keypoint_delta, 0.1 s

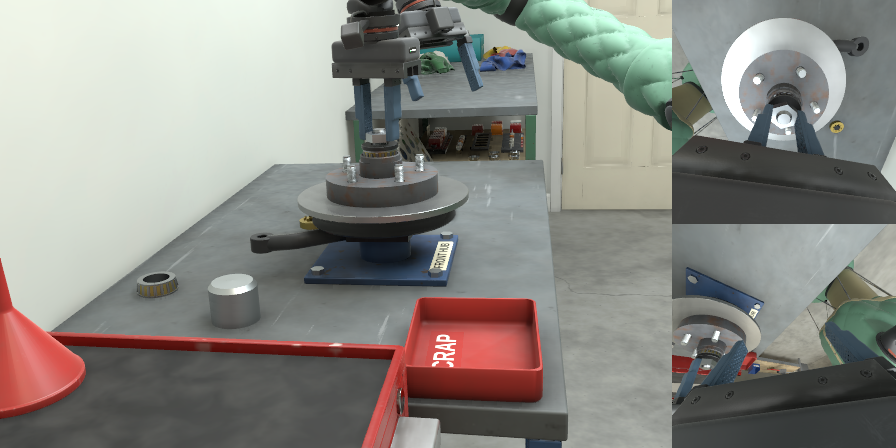R 162 154 1223, 24 90 -37, 84 0 54, 110. L 46 185 1048, 0 100 0, -82 0 57, 31. Camera 373, -2 29 96, 100 7 0

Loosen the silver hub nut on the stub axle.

R500500500496500498504500502 L500499501475501485525501512
